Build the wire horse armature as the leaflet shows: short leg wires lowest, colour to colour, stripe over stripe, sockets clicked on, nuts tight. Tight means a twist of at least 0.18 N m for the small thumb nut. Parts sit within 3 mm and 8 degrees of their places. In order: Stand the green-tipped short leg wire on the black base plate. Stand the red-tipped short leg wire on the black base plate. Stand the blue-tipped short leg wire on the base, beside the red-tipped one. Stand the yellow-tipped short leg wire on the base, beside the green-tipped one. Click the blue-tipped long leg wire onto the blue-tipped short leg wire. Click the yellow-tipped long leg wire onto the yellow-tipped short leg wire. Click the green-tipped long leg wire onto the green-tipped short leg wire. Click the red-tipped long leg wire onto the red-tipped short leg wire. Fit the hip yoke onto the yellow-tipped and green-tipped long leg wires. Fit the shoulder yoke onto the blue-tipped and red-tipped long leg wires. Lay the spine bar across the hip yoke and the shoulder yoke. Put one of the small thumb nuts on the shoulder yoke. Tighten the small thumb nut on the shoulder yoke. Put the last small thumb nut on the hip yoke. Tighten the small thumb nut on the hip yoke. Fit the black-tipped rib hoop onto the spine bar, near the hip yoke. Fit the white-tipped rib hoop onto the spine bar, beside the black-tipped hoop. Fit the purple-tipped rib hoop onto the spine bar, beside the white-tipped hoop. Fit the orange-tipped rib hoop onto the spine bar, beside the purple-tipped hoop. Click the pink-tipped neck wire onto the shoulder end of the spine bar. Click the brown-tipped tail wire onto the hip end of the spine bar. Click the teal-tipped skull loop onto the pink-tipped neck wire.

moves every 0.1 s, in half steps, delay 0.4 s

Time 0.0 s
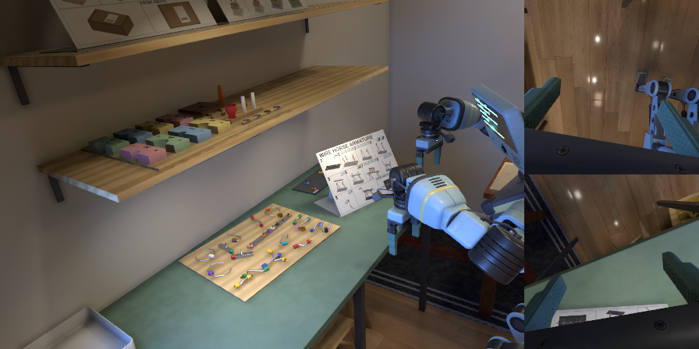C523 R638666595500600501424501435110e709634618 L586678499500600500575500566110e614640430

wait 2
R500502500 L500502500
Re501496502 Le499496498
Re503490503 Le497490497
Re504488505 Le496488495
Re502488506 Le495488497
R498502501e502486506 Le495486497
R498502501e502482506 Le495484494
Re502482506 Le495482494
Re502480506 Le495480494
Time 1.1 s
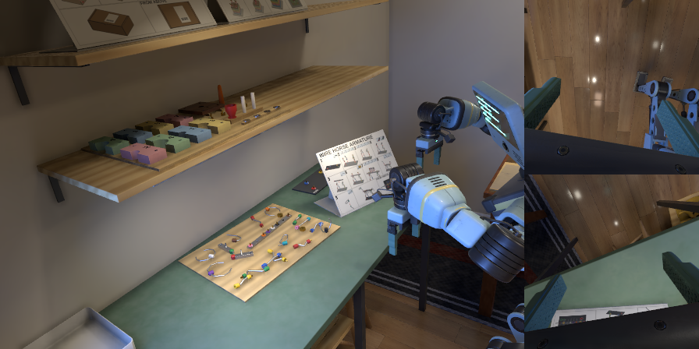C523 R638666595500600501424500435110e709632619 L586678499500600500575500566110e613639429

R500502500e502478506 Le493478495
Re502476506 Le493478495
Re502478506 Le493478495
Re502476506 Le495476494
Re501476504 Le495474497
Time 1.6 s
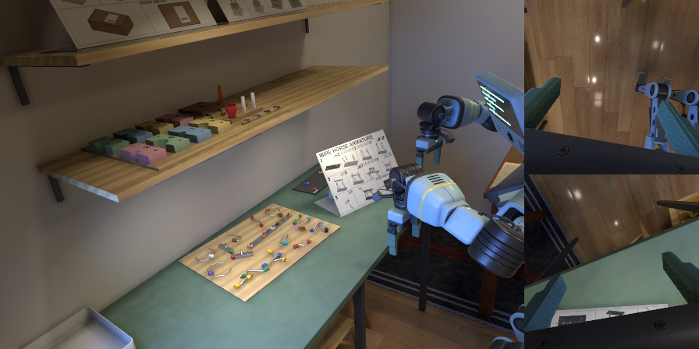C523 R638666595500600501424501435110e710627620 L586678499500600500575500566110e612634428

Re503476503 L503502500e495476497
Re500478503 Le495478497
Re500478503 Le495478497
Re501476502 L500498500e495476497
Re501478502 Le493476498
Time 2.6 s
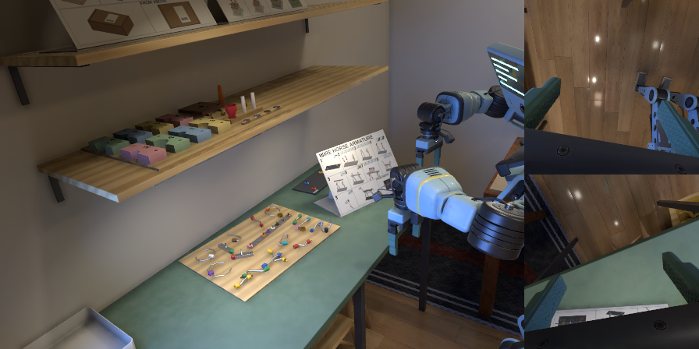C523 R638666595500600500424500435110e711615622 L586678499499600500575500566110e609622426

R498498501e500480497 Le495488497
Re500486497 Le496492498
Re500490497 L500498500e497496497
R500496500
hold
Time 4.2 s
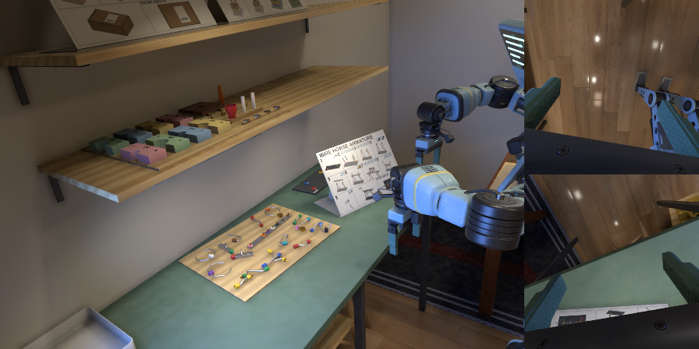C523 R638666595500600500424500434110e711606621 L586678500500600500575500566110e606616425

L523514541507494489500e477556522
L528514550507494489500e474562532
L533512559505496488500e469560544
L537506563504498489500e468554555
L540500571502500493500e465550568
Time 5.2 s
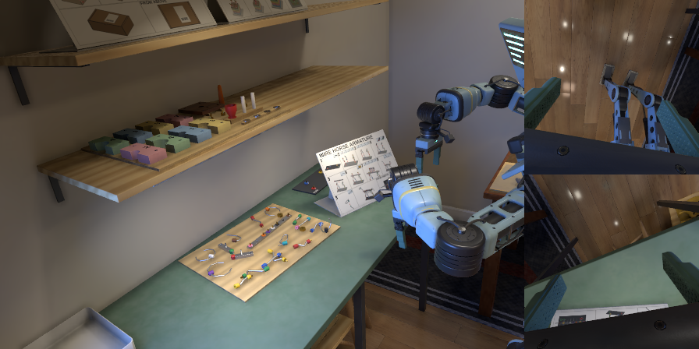C523 R638666595500600500424500434110e711606621 L598684521515598510567482572110e594641440

L535478552495508509500e482488582
L531478544495506512500e486482574
L526478535496504514500e492476566
L523482528496504511500e496478558
L516484523498504510500e497480544
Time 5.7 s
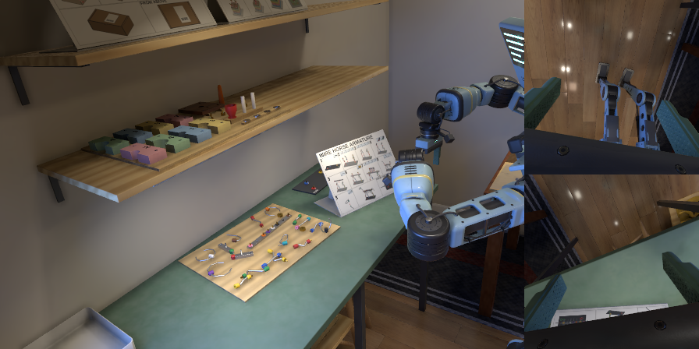C523 R638666595500600500424500434110e711605621 L608681537514599506570485570110e587645463

L511488517498502510500e499484537
L508492509e501488523
L504496505
hold
hold
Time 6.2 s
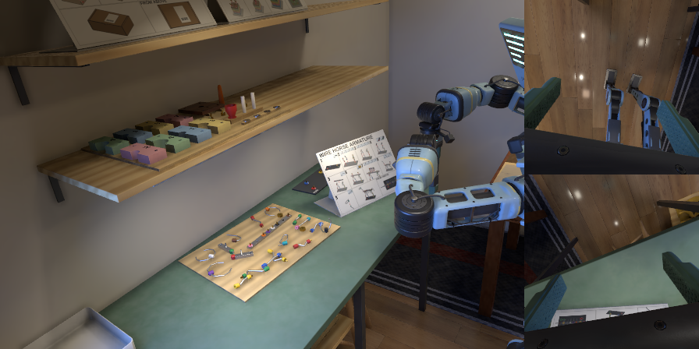C523 R638666595500600500424500434110e711606621 L616675548504600501575497566110e584639479

hold
R501500494497498505460 L479512494497508500460
R501498489492494512460 L457524486496518498460
R502496483486490517460 L434536479495526497460
R502496480482486522460 L419544474492532496460
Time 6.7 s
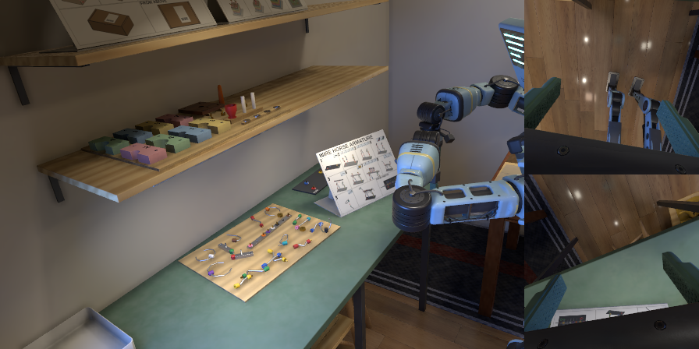C523 R638666595500600500424500434110e711606621 L617673550500600500575500566110e584638482

R502498477481486524460 L410548473491534495460
R502496477481486524470 L409548471491536495465
R502494477481486524500 L409548471492536496500
R504494476481484524500 L409548471492536496500e503502482
R504496476481486524500 L410550473492536496500
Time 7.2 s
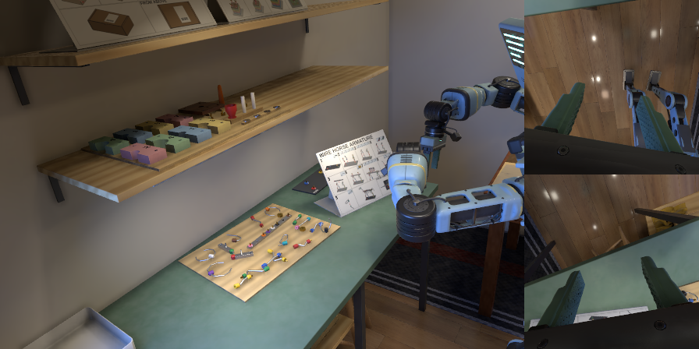C523 R639665591486598489432482429058e717608627 L602682544503600494587500549053e585641474

R503496479481486524500 L407548473492536496500
R505496478481486524500 L407550473492536496500
R504492476481486524500 L407548473492534496500
R504494476481486524500 L409548474492534496500
R505494478481486524500 L412546474492536496500
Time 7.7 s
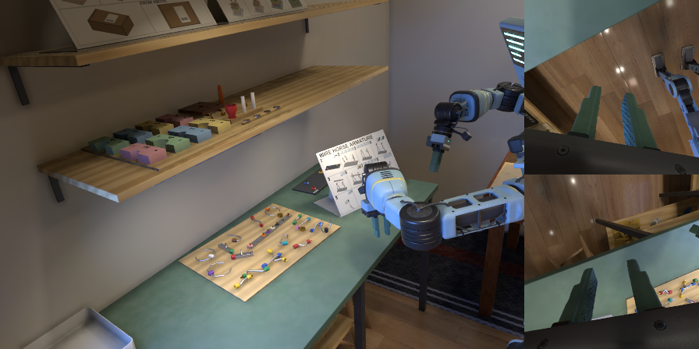C523 R640664584468589469448456427036e726615634 L577695536505599485598498518025e585643468

R505494481484488521500 L421542477493532498500
R504494483487488516500 L435534481493526498500
R503496487492492512500 L453524487496518498500
R502498493494496508500 L468516495497512500500
R502498496495498504500 L483508498498506501500
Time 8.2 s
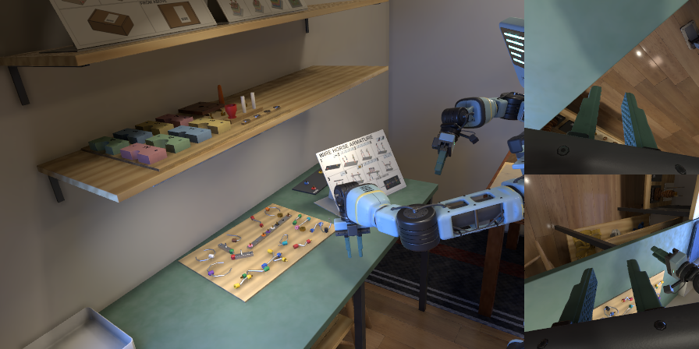C523 R641662578456574449469434431036e734627640 L553708528503597476599493486025e586646472

hold
L500500500
hold
hold
B506499498
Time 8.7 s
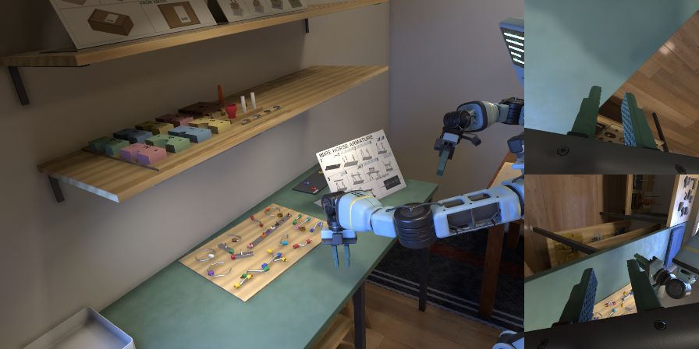C523 R641661576453566442479428434036e737633641 L543713526502596472596491474025e586648478

B516499494
B527498490
B538496486
B547495483
B555494481
B561493479
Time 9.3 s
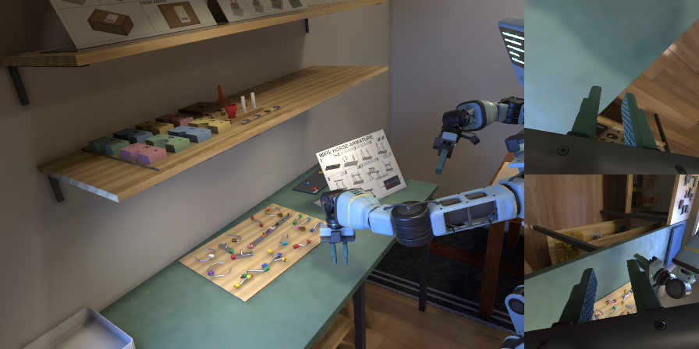C523 R641661578452566443478428434036e737633643 L542712528501596473596492474025e584648481

B564493477
B566493476
B566493475
B564493476
B560493478
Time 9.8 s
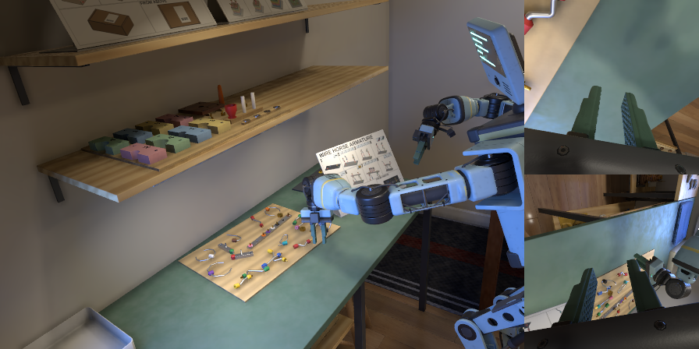C523 R629661609448566446473428436036e731633664 L527713567499596472594491467025e568648512

B554494481
B546495483
B538496486
B527497490
B516499495
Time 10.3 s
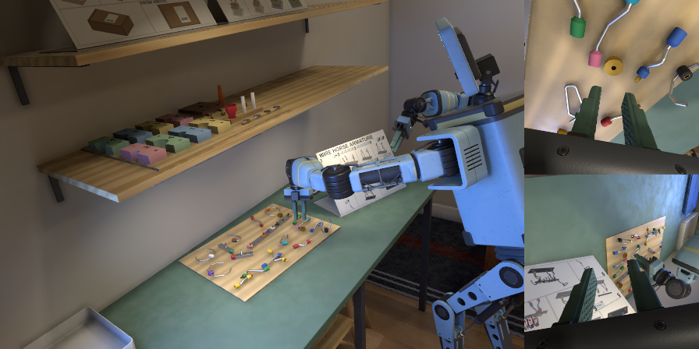C523 R619661646444566451468428439036e725633692 L514713613497596472591491459025e549648555

hold
hold
hold
hold
hold
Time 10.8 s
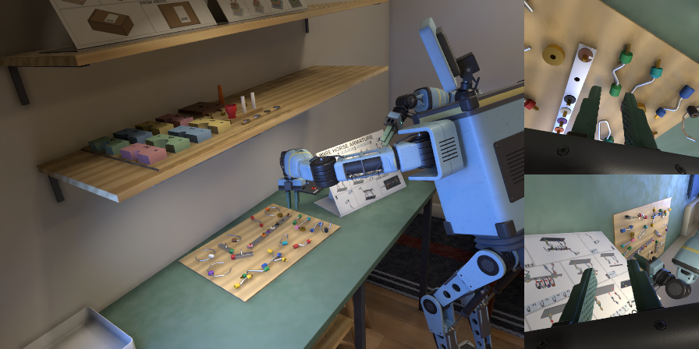C523 R616661664442566453466427440036e723633707 L509713634496596472589491455025e541648578

hold
hold
L501510489503500503500
L501524479505500506500
L499538467505498509500
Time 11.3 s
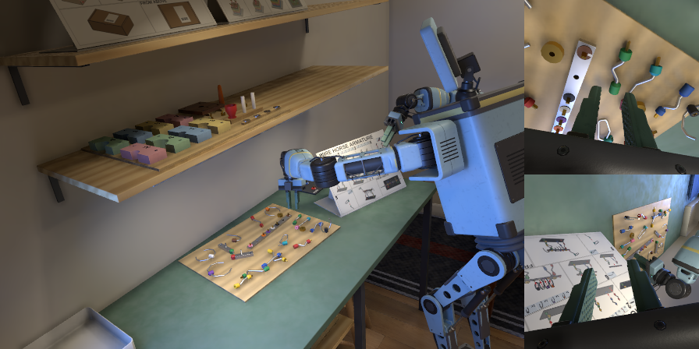C523 R616661663442566453466428440036e723633706 L510713634496596472589491455025e541648578

L501546463506498511500
L500544472
L497534484
L498524494
L499520496
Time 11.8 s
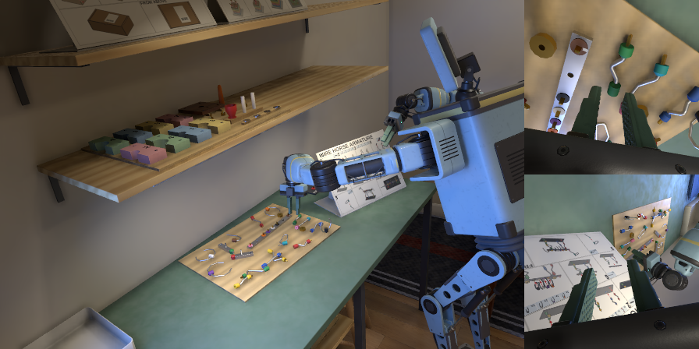C523 R616661663442566453466428440036e723633707 L509719628491596475590497456025e540650572

L499514496
L499508498
L498502501501500502500
L500502500
hold
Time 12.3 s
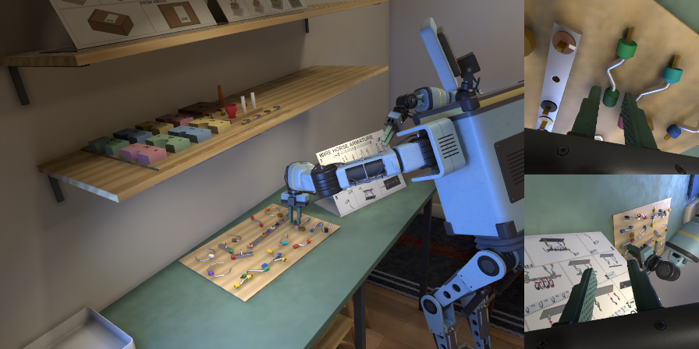C523 R616661663442566453466428440036e723633707 L509726625489597476590499456025e540652568

hold
L500500500500500500475
hold
hold
hold
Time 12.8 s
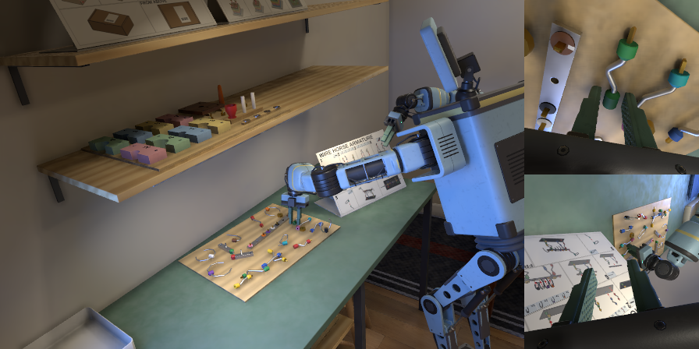C523 R616661663442566453466428440036e723633707 L509727625488597477590500456025e541653568

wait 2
L500474500
L506450501500500497500
L532434507504502492500
L565432513507506484500
L588436518512510480500e494474474
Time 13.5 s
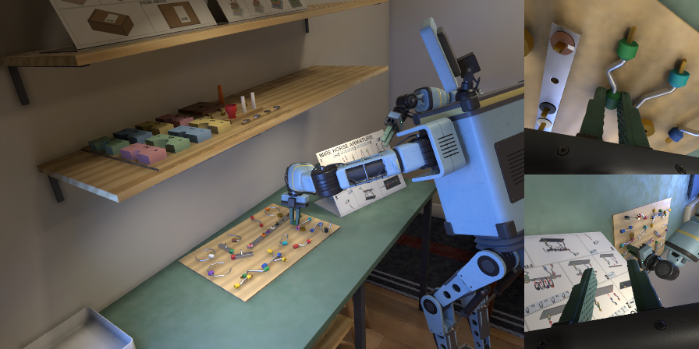C523 R616661663442566453466428440036e723633707 L509727625488597477590500456015e541653568

L599446520514512476500
L602452520514512473500
L603452521514512473500
L605456520512512474500
L607458520513512471500
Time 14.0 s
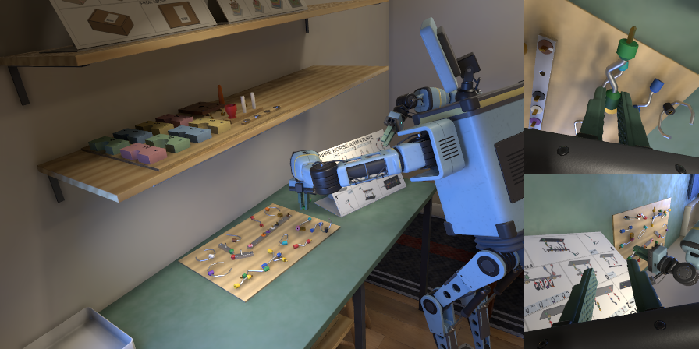C523 R616661663442566453466428440036e723633707 L523710628498599484587494451015e539647562

L607460520513512471500
L609464522514512473500e500496503
L612468522516512472500
R499502498 L614470522516512472500
R492512494 L613474521516512472500
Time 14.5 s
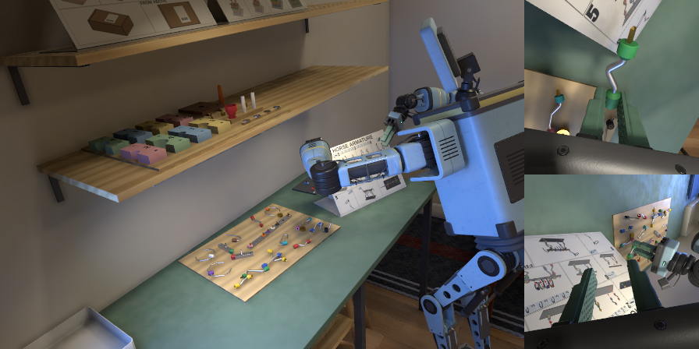C523 R616661663442566453466428440036e723633707 L551698634521598496578481440015e539645559

R484518487 L609474522516512472500
R479524484 L595478518512510474500
R476524483 L580482515511508478500
R481520487 L559486511509506485500e501506514
R487514490 L538490508505506491500e500500513
